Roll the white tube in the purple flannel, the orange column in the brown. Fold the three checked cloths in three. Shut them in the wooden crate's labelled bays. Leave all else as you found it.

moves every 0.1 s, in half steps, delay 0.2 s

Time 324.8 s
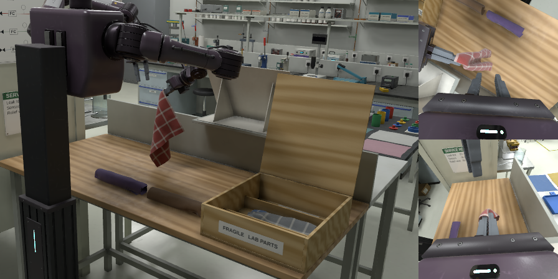C517 R457591722435560547558500581002e516544615 L432580732520596481404523516030e346491732

R518482477487500481500 L492530501481474491500
R520482477487500483500 L492528503481474489500
R520482477487500483500 L494528504481476489500
R520482477485500481500 L494530504481476491500
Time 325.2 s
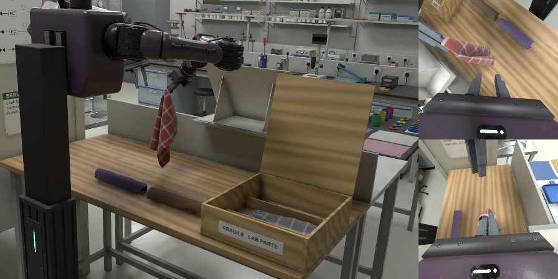C517 R461587718445573540558500581002e516537616 L431587733531591472405530493030e338501735

R520482477485500481500 L496530504481476491500
R520480477487500481500e493464519 L498530504481476491500
R520482479487500481500e495456520 L500532500481476491500
R515484481487498483500e492452521 L502534496479480492500
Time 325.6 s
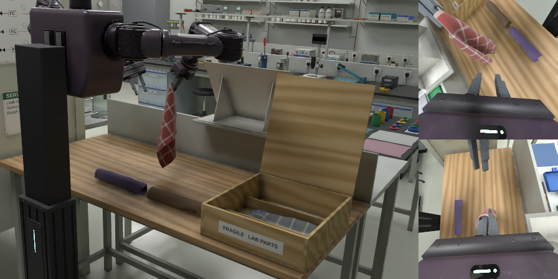C517 R466583713455584532558500581002e516530619 L430594735544583466411535471030e330511737

R513488483489498483500e491452519 L507538492475482492500
R513490485489500483500e488456521 L513542489473484492500
R511490487489500485500e484454525 L515544485471486492500
R511490487489500485500e482452523 L517544485471486492500
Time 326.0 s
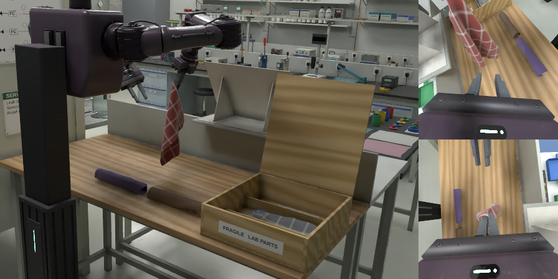C517 R470580710467591524558499582002e515520622 L431602734554573459419532451030e326519737

R509490487489500483500e480452523 L519544485473486492500
R509490485489500483500e478452522 L519544485472486494500
R511490485489500485500e476452522 L517542485472486494500
R511490485489500485500e472454524 L517544485473486492500
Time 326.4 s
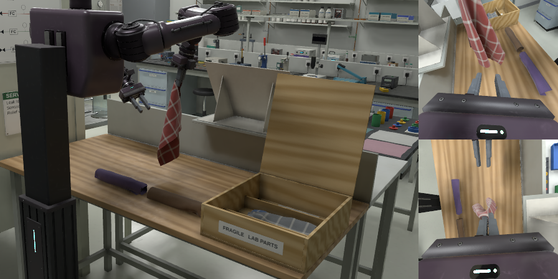C517 R472578707479596516558500582002e512510625 L436613731563560450426524437030e328529739

R509490487489500485500e470456524 L519544485471486492500
R509490487489500483500e468456526 L517544485471486492500
R511490487489500485500e468460524 L515540487475486492500
R509492489491500487500e470466520 L513536489476488494500
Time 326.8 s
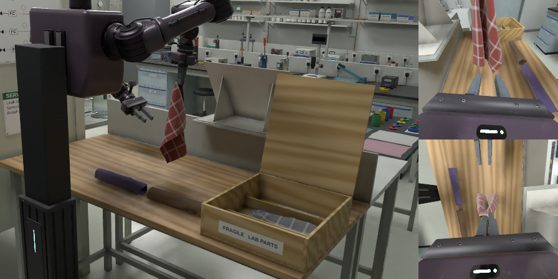C517 R475576705490599507558500582002e506499629 L440623729571544445434512425030e332540739

R507492488493500489500e475474518 L511528491480490497500
R505494490495500492500e481482513 L509518493488492497500
Re485488509 L504510494494496498500
L502502496
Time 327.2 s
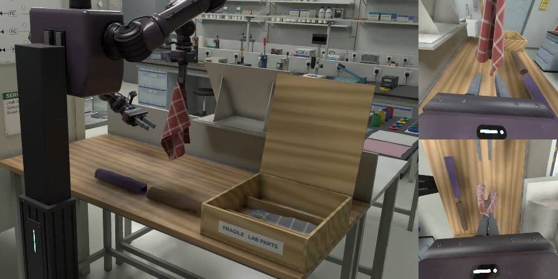C517 R476575703499600500558500582002e500491632 L443630727577532444441501419030e335552737

R500498496
hold
hold
hold
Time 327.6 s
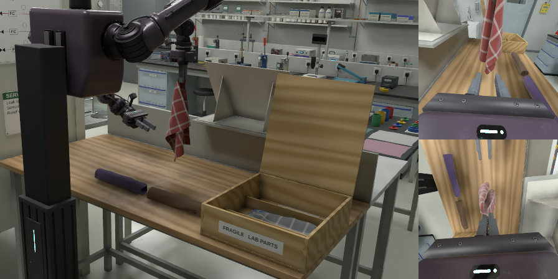C517 R477575703500600500558500582002e499489633 L443631727578531445442500419030e335554736

hold
R502500494 L502498496
R503500492
L502496496
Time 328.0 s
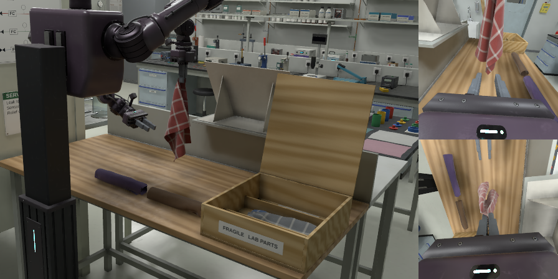C517 R477575703500600500558500582002e499489633 L443631727578531445442500419030e335554736

hold
hold
hold
hold
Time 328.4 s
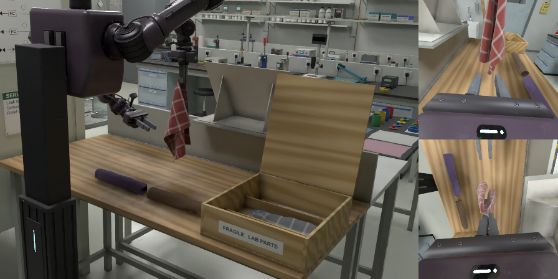C517 R477575702500600500558500582002e499490632 L444631727578531445442500419030e335554736

hold
hold
hold
hold
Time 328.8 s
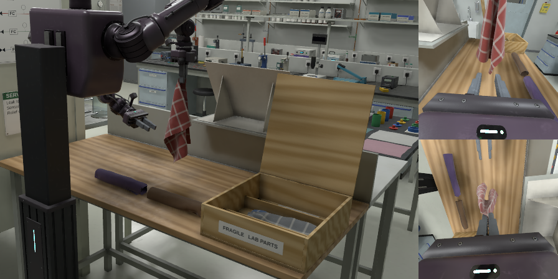C517 R477575703500600500558500582002e499490632 L444631727578531445442500419030e335554736

hold
hold
hold
hold
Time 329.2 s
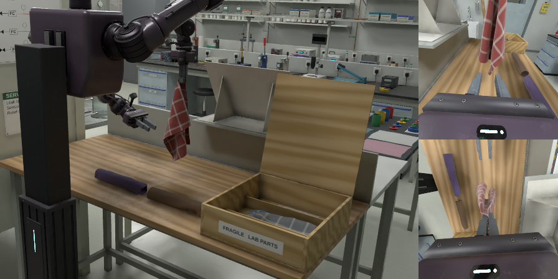C517 R477575703500600500558500582002e499490632 L444631727578531445442500419030e335554736

hold
hold
hold
hold
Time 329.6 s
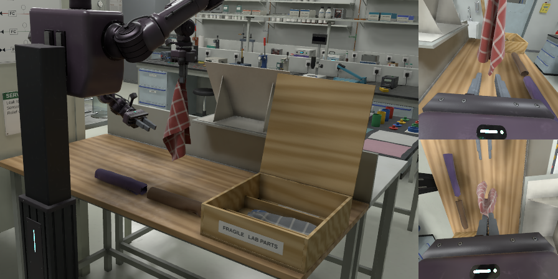C517 R477575703500600500558500582002e499490632 L444631727578531445442500419030e335554736

hold
hold
hold
hold
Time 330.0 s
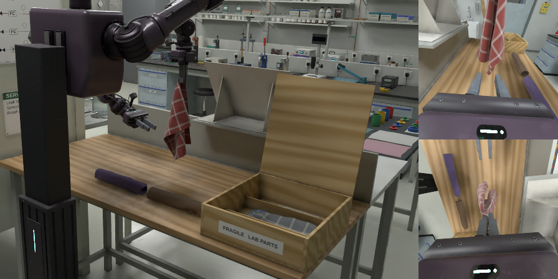C517 R477575703500600500558500582002e499490632 L444631727578531445442500419030e335554736

hold
hold
hold
hold
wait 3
